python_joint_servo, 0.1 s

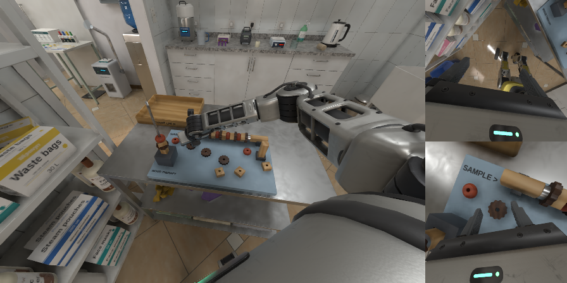R joints 75 32 -104 87 -135 55 75, 567 -144 65, 53 0 -85, 1 -100 0, 63. L joints -6 125 35 120 133 -93 44, 299 271 421, 0 0 -100, 0 -100 0, 110. Torso joints 451. Head -26 47. Camera 112 -35 544, 62 -30 -73, -44 -90 0
right.servo_j([1.314, 0.555, -1.810, 1.517, -2.364, 0.965, 1.305])
right.gripper.move(0.063)
left.servo_j([-0.096, 2.173, 0.614, 2.098, 2.327, -1.627, 0.773])
left.gripper.move(0.110)
torso.move(0.451)
head.move(-0.456, 0.812)

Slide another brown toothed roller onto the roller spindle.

right.servo_j([1.291, 0.527, -1.833, 1.458, -2.380, 0.922, 1.314])
left.servo_j([-0.098, 2.171, 0.612, 2.103, 2.324, -1.623, 0.775])
torso.move(0.452)
